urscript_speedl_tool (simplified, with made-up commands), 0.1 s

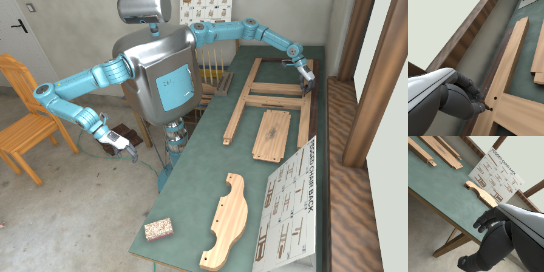R -418 730 759, 0 100 1, 92 0 -40, 64, tips 15 7 124, 21 86 125, 5 86 125. L 453 801 1225, -2 100 -1, -62 -1 79, 0, tips 15 -41 124, 24 -61 126, 6 -52 123. Base. Camera 896, -8 65 75, 99 13 0

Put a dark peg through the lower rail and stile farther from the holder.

right: speedl(in_tool([0.000, 0.000, 0.000, 0.00, 0.00, 0.00]), a=5)
right: rq_move(84)
right: set_thumb([0.000, 0.000, 0.000])
right: set_index([0.000, 0.000, 0.000])
right: set_middle([0.000, 0.000, 0.000])
left: speedl(in_tool([-0.004, -0.010, 0.006, 0.00, 0.01, -0.06]), a=5)
left: rq_move(255)
left: set_thumb([0.000, 0.000, 0.000])
left: set_index([0.000, 0.000, 0.000])
left: set_middle([0.000, 0.000, 0.000])
set_base([0.000, 0.000, 0.00])
